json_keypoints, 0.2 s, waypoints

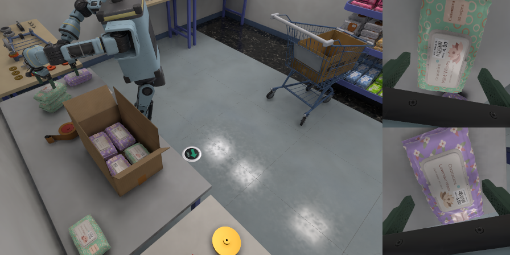R 475 -134 98, 1 0 -100, 51 -86 0, 110. L 567 132 174, 0 -1 -100, 85 -53 1, 110. Base. Camera -249 1498 1098, -7 -68 -73, -99 11 -1
{"right": {"points": [473.9, -134.8, 218.4, 442.0, -78.3, 98.4, 507.8, -190.4, 98.5]}, "left": {"points": [566.7, 133.6, 293.5, 622.0, 97.7, 174.0, 512.1, 167.1, 173.0]}, "base": [0.0, 0.0, 0.000]}

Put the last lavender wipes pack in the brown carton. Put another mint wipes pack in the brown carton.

{"right": {"points": [474.4, -134.9, 220.9, 442.5, -78.3, 100.9, 508.3, -190.5, 101.0]}, "left": {"points": [566.7, 133.6, 296.0, 622.0, 97.7, 176.5, 512.1, 167.1, 175.5]}, "base": [0.3, 0.0, 0.000]}
